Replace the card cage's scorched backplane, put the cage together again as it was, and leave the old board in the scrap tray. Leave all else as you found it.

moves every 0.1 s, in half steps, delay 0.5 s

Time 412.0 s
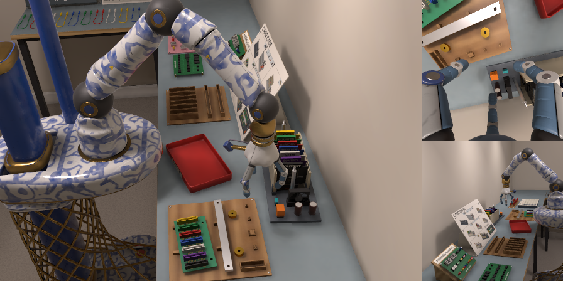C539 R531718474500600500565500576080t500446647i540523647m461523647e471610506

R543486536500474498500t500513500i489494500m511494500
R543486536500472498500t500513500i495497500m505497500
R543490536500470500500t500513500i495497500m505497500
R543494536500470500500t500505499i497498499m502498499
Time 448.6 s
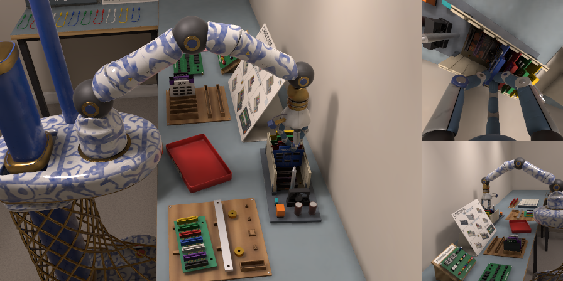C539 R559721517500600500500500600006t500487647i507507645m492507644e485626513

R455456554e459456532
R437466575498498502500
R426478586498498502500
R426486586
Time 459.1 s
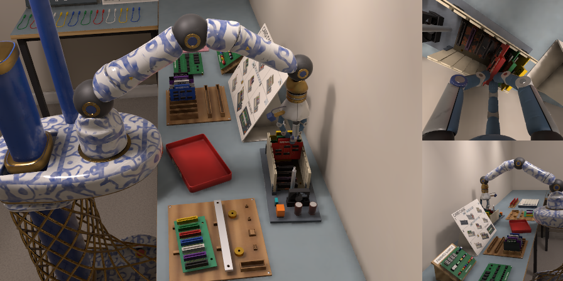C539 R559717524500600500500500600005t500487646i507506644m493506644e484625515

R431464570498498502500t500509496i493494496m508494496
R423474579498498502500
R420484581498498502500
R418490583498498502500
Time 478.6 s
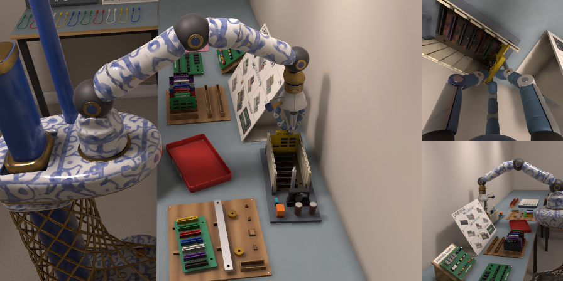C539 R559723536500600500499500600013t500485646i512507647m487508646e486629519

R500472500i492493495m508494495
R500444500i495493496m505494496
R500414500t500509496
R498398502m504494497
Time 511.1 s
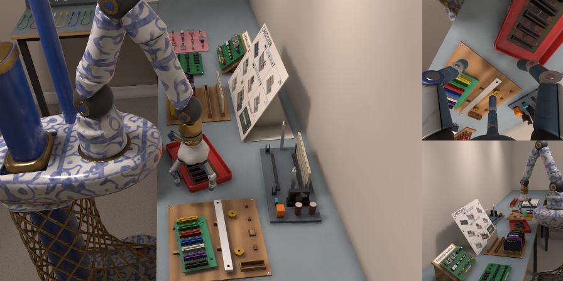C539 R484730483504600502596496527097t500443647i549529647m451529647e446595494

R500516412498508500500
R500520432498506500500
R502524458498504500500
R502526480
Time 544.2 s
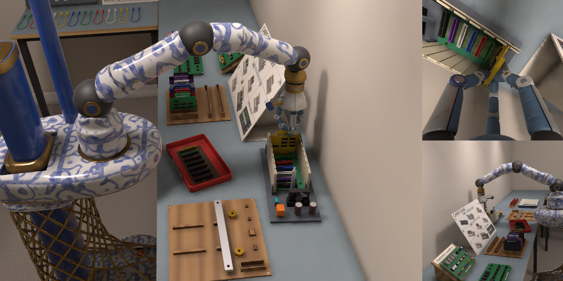C539 R559724537497600492500508600009t500484647i509507644m492507644e488633521

R494412503m496501501
R483396513502500500500i502501501
R463402529
R442422545502498500500i501500500
R424444559502496500500e442434519
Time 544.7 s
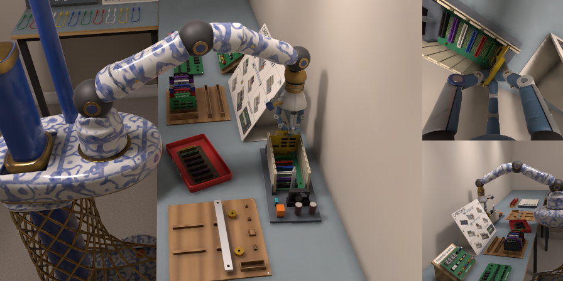C539 R559721537497600492500508600015t500483646i512508645m488508646e487631520

R414464567e440438523
R409480570502498500500e442448521
R409492570502498500500
R407502570504498502500
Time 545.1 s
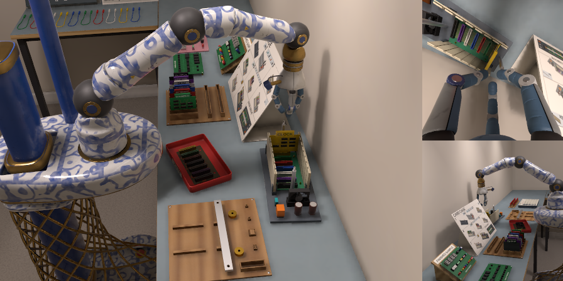C539 R554701541497600493500507600019t500482646i515509646m485509646e479619521

R409508570504498502500
R410514568502498500500
R410518568502498500500
R409524570
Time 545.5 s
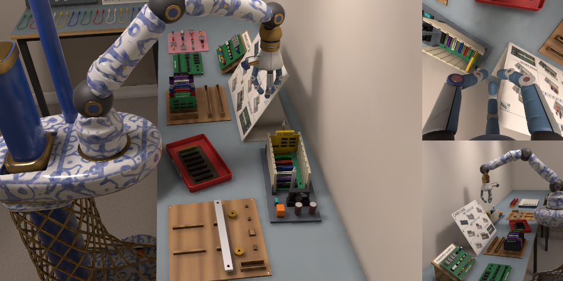C539 R536695555499600494498506600019t500482646i515509646m485509646e466607525

R412526568502498500500
R412530568502496500500
R412532566
R414536567504498500500
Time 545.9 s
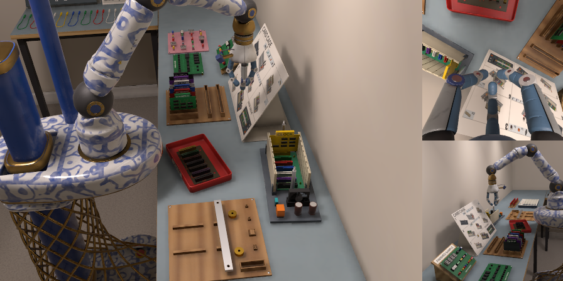C539 R517697570499600496496504600019t500482646i515509646m485509646e457602529

R414538567504498500500
R414542565
R418546563502498500500
R431548554504498500500
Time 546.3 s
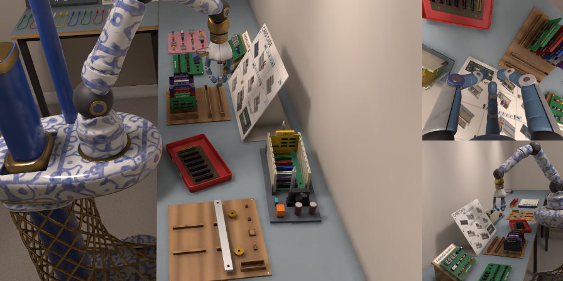C539 R498703584499600497494503600019t500482646i515509646m485509646e451600535

R446546539504498500500
R466540523
R485530511502498500500
R498518502
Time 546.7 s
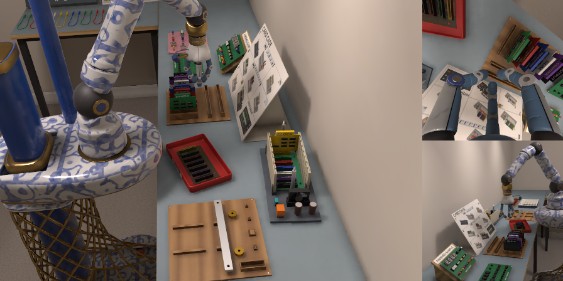C539 R480712598499600498493502600019t500482646i515509646m485509646e449602543

hold
hold
hold
R500504498
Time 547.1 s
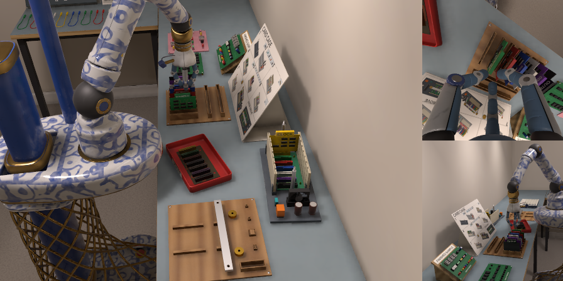C539 R471721606500600500492500600019t500482646i515509646m485509646e449606549

R500508500
R500516500
R498520500498500498500t500502500i498499500m502499500
R498524500t500504500i496498500m503498500
R500522500t500504500i496498500m504498500
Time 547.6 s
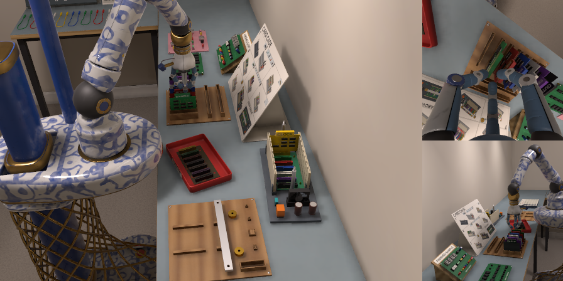C539 R471722606500600500492499600019t500482646i515509646m485509646e449606549

R500516498t500504500i496497500m504498500
R500506498t500501499i498498499m501499499
Rt500504498i495496497m505496497
Rt500508496i491494494m509494494
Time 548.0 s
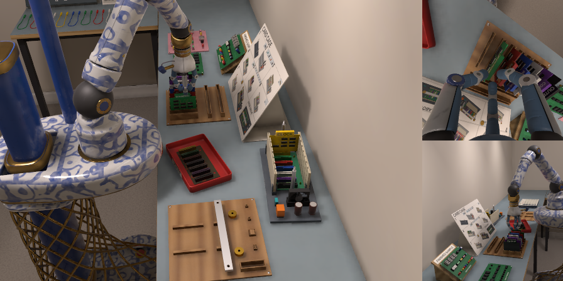C539 R471726606500600500492500600017t500483646i514509646m486508646e450608551

R500494500t500509496i490493494m510494494
R500470500t500510495m507494495
R502444498i494494496m505494497
R515428487
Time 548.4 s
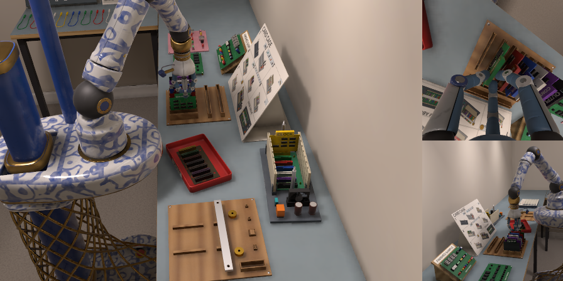C539 R471729606500600500492500600011t500485646i511507646m489507646e451609552

R535424473t500509496i493494495m507494496
R554430457498502502500
R571440442
R580450433498502502500
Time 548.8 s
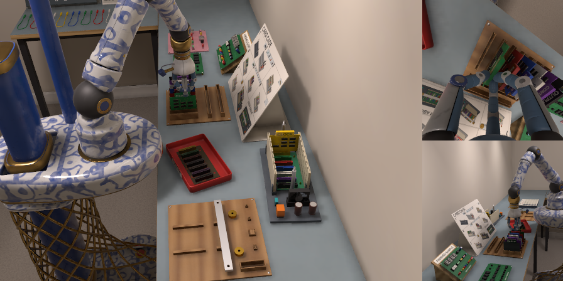C539 R471725606500600500492500600005t500486646i507506644m493506644e449606550

R585456429498502500500
R585464429498504500500
R587468429
R587472427496502500500
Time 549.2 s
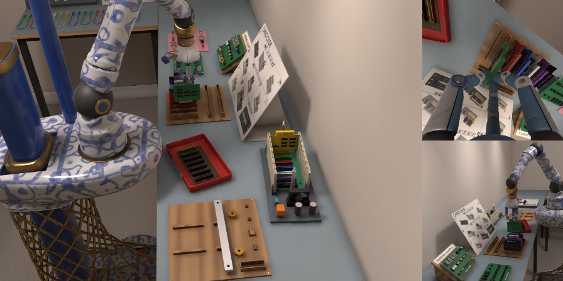C539 R479710599500600499492501600005t500486646i507506644m494506644e448600540

R587474427
R587478427498502500500
R589480426498502500500
R589484426498502500500
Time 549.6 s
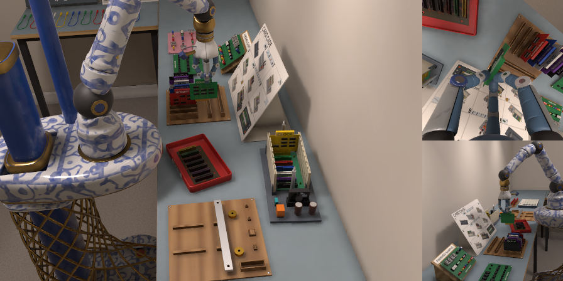C539 R496701584499600499494501600005t500486646i507506644m494506644e450599531

R589488428498502500500
R589492426498502500500
R589494426496502500500
R589498426
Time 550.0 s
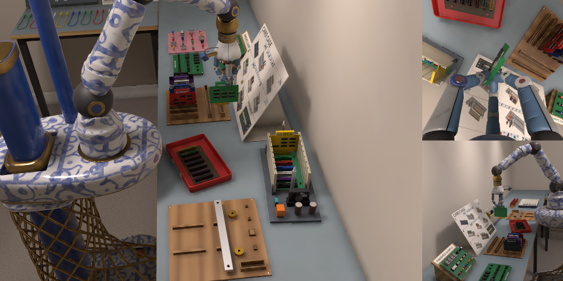C539 R514696569499600497495503600005t500486646i507506644m494506644e456601526

R589504426498502498500
R587514427498504498500
R583524431
R565540446498502500500
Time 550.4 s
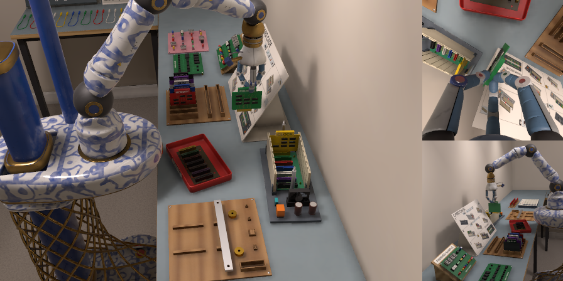C539 R533694553498600496497504600005t500486646i507506644m494506644e466607522

R543550464498502500500
R522546484
R506532497
R498516500
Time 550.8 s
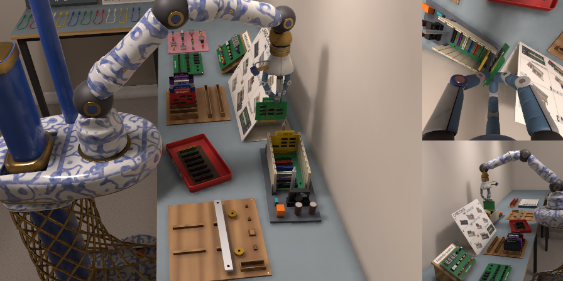C539 R551695538498600495498505600005t500486646i507506644m494506644e478618518

hold
R500500500
hold
hold
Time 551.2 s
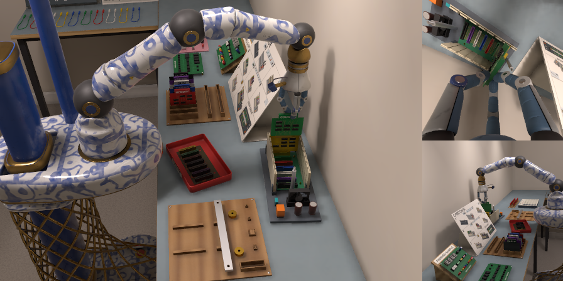C539 R559704531498600494499506600005t500486646i507506644m494506644e484625517

R498502498498502500500
R498506496496504498500
R498510496496504498500
R498512498
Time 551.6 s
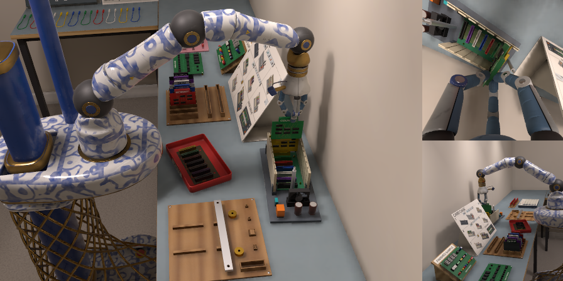C539 R559706531498600494499506600005t500486646i507506644m494506644e483625517

R500512500
R500512500
R500510500
R500510500
R500510500t500510495i494494496m505494496
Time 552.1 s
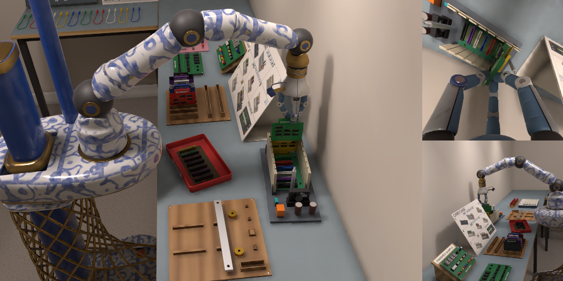C539 R559707530499600492502508600005t500486646i507506644m494506644e483624518

R500508500
hold
hold
R498502500
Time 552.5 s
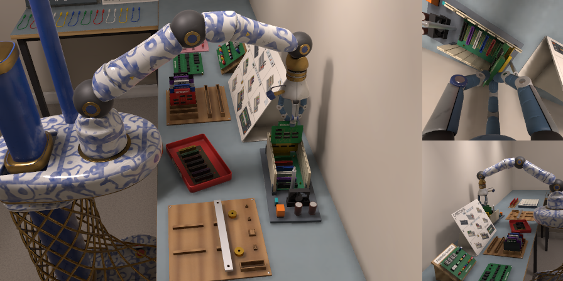C539 R559710530499600492502508600005t500486646i507506644m494506644e484625518

R498518500
R500534500
R500544500
R500544500
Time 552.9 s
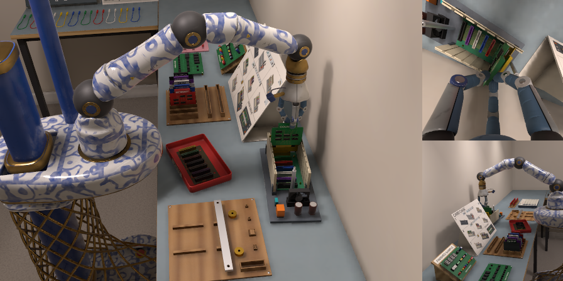C539 R559711530499600492502508600005t500486646i507506644m494506644e484626518

R500540500
R498532500
R500518500
hold
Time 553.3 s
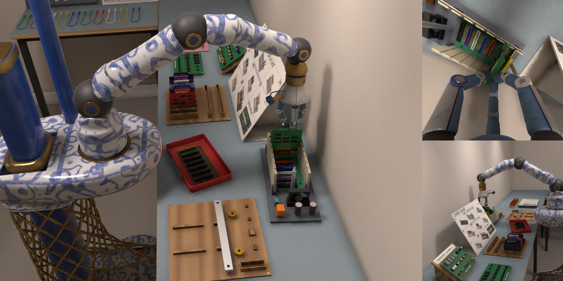C539 R559716530499600492502508600005t500486646i507506644m494506644e485628518

hold
Rt500508496i496495497m504495497
R500500500t500503499i498498499m501498499
Rt500499500i501500500m499500500
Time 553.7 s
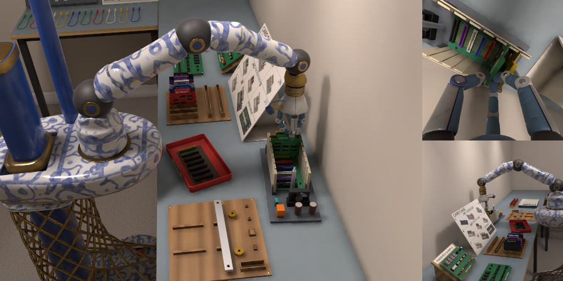C539 R559724530499600491502509600005t500486646i507506644m494506644e487630518

Rt500499500i501501500m499501500
Rt500499500i502501500m499501500
hold
Rm499500500
Rt500500499
R498496500t500499499i503501500m498501500
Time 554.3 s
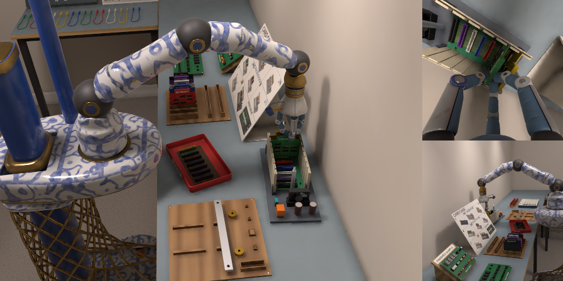C539 R559724530499600491502509600007t500485647i507506644m493506644e487630518

R498480500t500498499m497501500
R498460502t500499500i503501501m498501500
R489438511i503501501m497501501
R476428526500498500500i503501502m496501502
R454432544i503501502m496501502
R435446558502496502500i503501502m497501502
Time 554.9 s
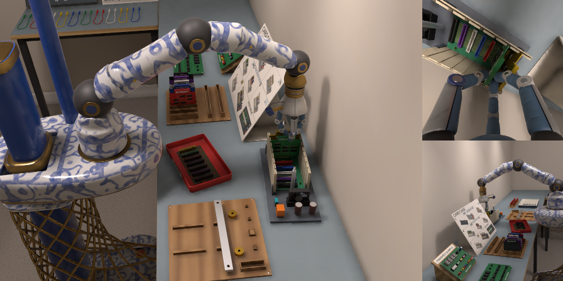C539 R559723530499600492502508600011t500483646i510507644m491507644e486630518

R423460569t500500501i502501501
R421472573502498502500
R419482575502498500500i501500500m499500500
R419488575504498500500
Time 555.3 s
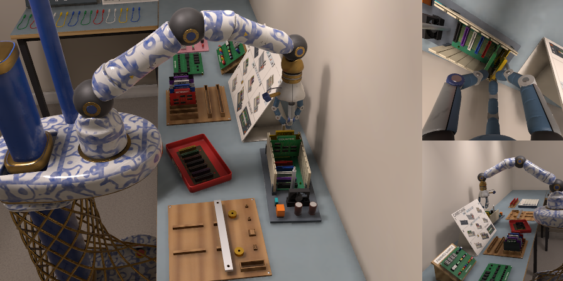C539 R554709536500600492501508600016t500482646i513508646m487509645e480621519

R419494575
R419498575502498502500
R417500575502496502500
R419502575
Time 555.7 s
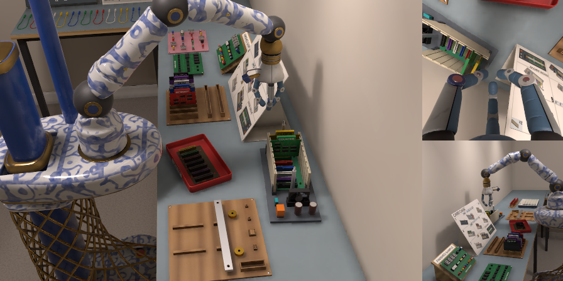C539 R538703551500600493499507600019t500482647i515509647m485509647e469610524

R419508575502498502500
R419510575502498500500
R419512573502498500500
R419514573504498500500
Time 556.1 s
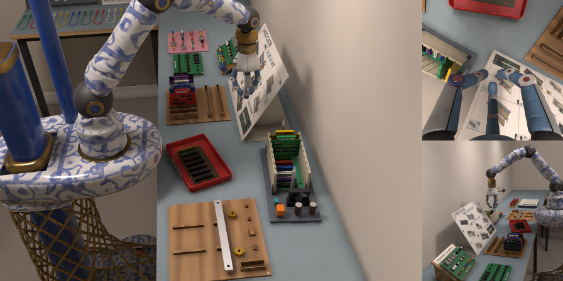C539 R521702566500600495497505600019t500482647i515509647m485509647e461604528

R421518573
R421520573502496500500
R421524573502496502500
R421528573
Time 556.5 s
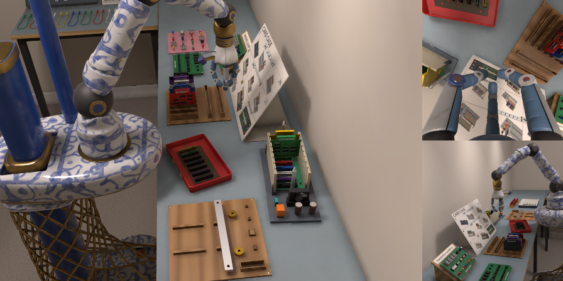C539 R504704582500600496496504600019t500482647i515509647m485509647e455602534

R423532571504498500500
R428538566
R441544551504496500500e488518545
R461546535
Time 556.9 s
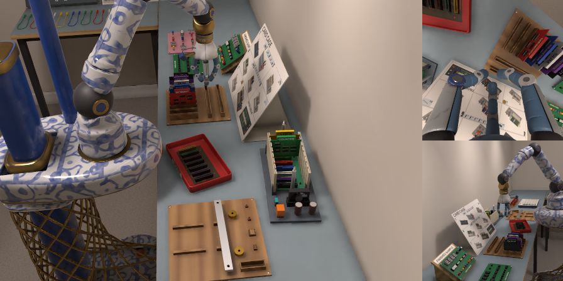C539 R487709598500600497493503600019t500482647i515509647m485509647e451603541

R480536516
R493524505
R500512500
hold
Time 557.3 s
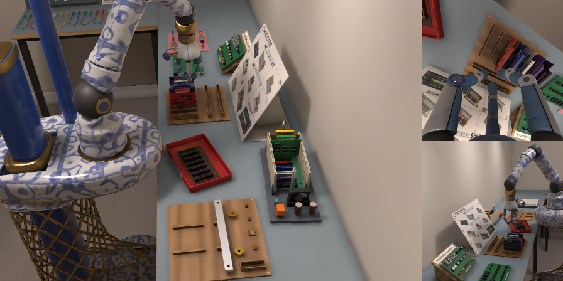C539 R473717611500600499492501600019t500482647i515509647m485509647e449607551

hold
hold
hold
R500502500
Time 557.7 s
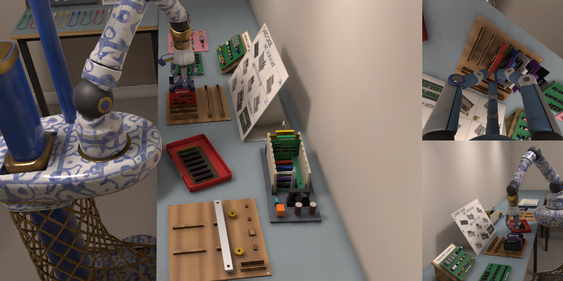C539 R470723614500600499491501600019t500482647i515509647m485509647e449609555

R500506500
R500512500
R500520498502500498500t500504500i497499500m502498500
R500524498t500506500i495497500m504497500
R500522500t500506500
R502514502500500500500i496497500m504498500
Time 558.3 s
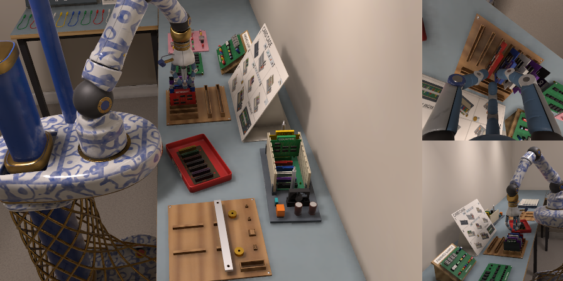C539 R470723614500600499491500600019t500482647i515509647m485509647e449609555

Rt500504498i496497498m503498498
R500502498t500508495i493494495m507495495
Rt500511494i490492493m510493493
R500496500
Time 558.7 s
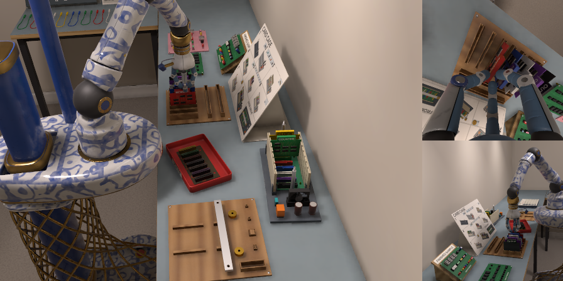C539 R470728614500600500491500600012t500486647i512508647m488508647e450611556

R500470500t500511495m506492496
R502444498i493492495
R515430487m504492497
R531430473498502500500
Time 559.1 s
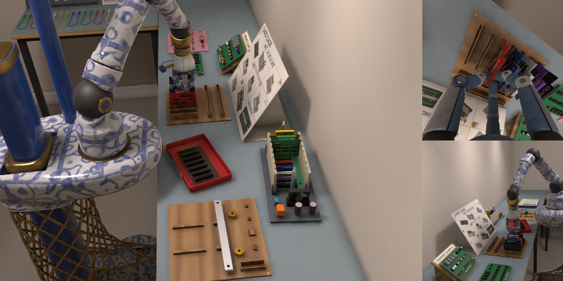C539 R470729614500600500491500600007t500488647i508507646m492507645e450611557

R550438452i495491496
R564446435498502502500
R573456426498502502500
R577462423t500512494i495491495m503492497
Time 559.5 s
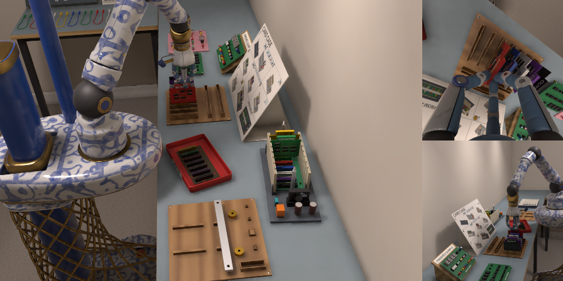C539 R471719613500600500491500600005t500487647i507507645m493506644e448607552

R577468423498502500500t500511494i492493494m507494495
R579472421496502500500
R581476421496502500500
R579480423
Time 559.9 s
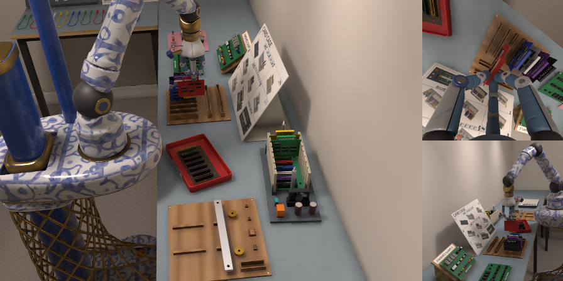C539 R484708600500600499493501600005t500487647i507506645m493506645e449602542

R579482421498502500500
R579484421498502500500
R580488419498502500500
R581488421498502500500
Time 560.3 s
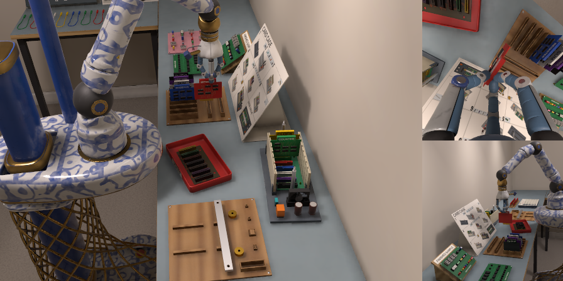C539 R500701584500600498494502600005t500487647i507506645m493506644e452600533

R581490421498502500500
R582492419498502500500
R580494419498502500500
R579496421498502500500
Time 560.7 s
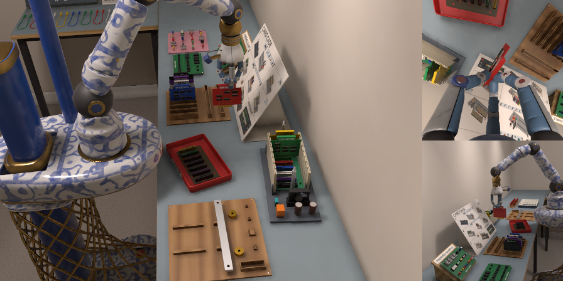C539 R516698567499600497495503600005t500487647i507506645m493506644e457601527

R581502421496502500500
R582506419
R579510421498502498500
R573518426498504498500
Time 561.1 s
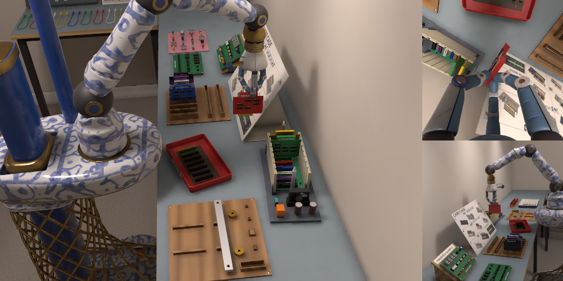C539 R533696550498600496496504600005t500487647i507506645m493506644e465605522

R558528441
R540536461498502500500
R520534482
R507528495
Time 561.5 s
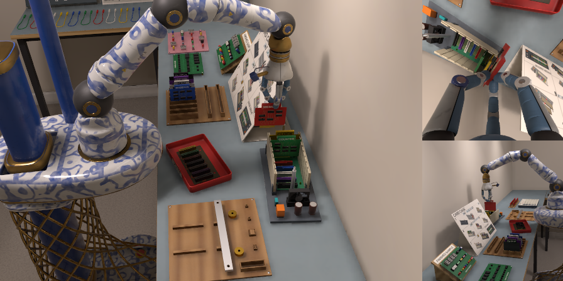C539 R550697534498600494498505600005t500487647i507506645m493506644e475614517

R500516500
hold
hold
hold
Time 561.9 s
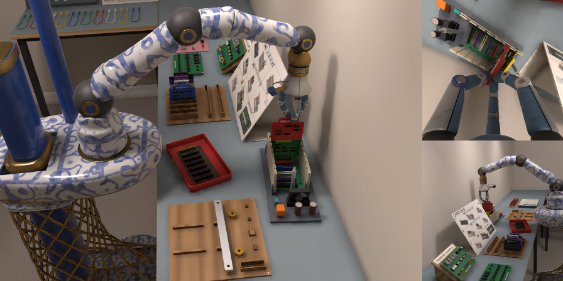C539 R559704525497600493499507600005t500487647i507506645m493506644e483623515

hold
hold
R498504498498500498500
R496508496496502498500
R496510496
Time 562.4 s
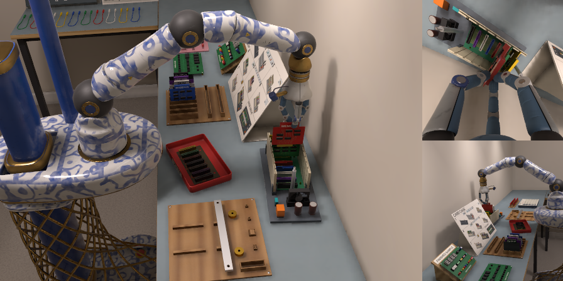C539 R559706524498600493499507600005t500487647i507506645m493506644e483624515

R498510498498500500500
R500510500
R500510502
R500512500
R498512500
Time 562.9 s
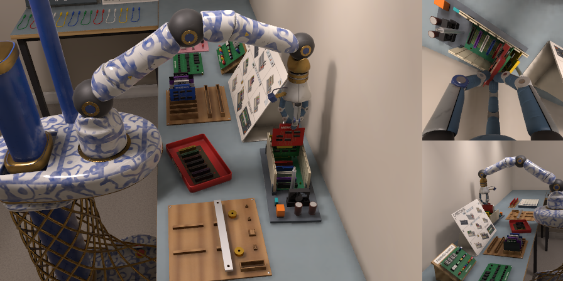C539 R559707524499600492500508600005t500487647i507506645m493506644e483623515

R498510500
hold
hold
hold
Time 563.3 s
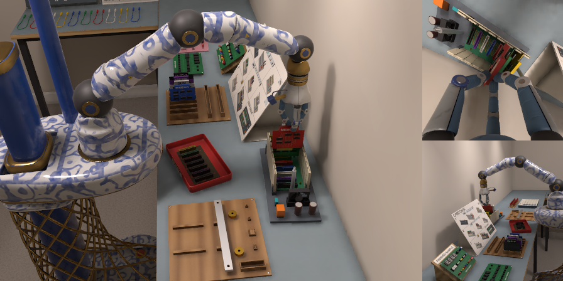C539 R559710524499600491500509600005t500487647i507506645m493506644e483624515

R500516500
R500534500
R500546500
R500544500
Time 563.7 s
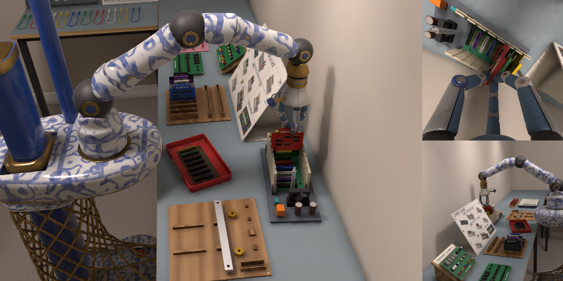C539 R559711524499600491500509600005t500487647i507506645m493506644e483624515

R498538500
R500530500
R500518500
hold
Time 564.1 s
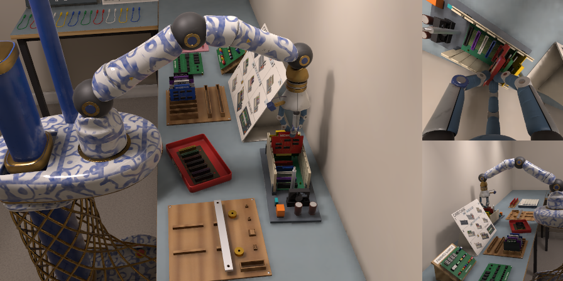C539 R559717524499600491500509600005t500487647i507506645m493506644e485626515

hold
Rt500511495i493493495
R500498500t500507497i496495497m503496498
Rt500501499i503499500m497499501
